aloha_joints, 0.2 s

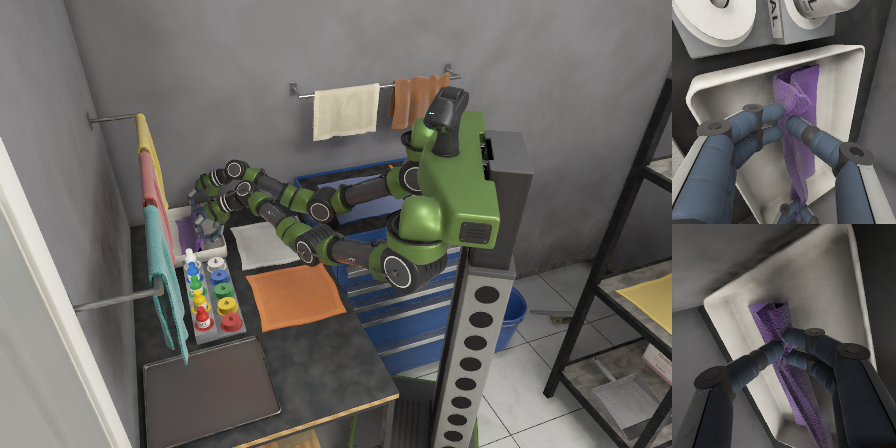R joints 10 52 56 32 -46 147, 894 -301 76, 46 11 -88, -85 -21 -48, 0, tips 0 -8 142, 12 8 144, -12 8 144. L joints -37 61 39 -58 -61 -116, 799 -144 74, 45 13 -88, 85 25 47, 1, tips 0 10 143, 12 -8 144, -12 -8 144. Torso joints 507. Base. Camera 104 1129 1104, 15 -80 -58, -98 -18 0
[-0.637, 1.064, 0.677, -1.011, -1.062, -2.018, 0.01, 0.000, 0.010, 0.143, 0.012, -0.008, 0.144, -0.012, -0.008, 0.144, 0.183, 0.913, 0.977, 0.560, -0.808, 2.567, 0.00, 0.000, -0.008, 0.142, 0.012, 0.008, 0.144, -0.012, 0.008, 0.144, 0.507, 0.000, 0.000, 0.000]

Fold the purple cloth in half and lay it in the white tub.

[-0.621, 1.070, 0.699, -0.869, -1.069, -2.133, 0.00, 0.000, -0.015, 0.127, 0.012, 0.011, 0.134, -0.012, 0.010, 0.135, 0.171, 0.948, 0.943, 0.432, -0.873, 2.675, 0.00, 0.000, 0.015, 0.127, 0.012, -0.010, 0.135, -0.012, -0.010, 0.135, 0.507, 0.000, 0.000, 0.000]
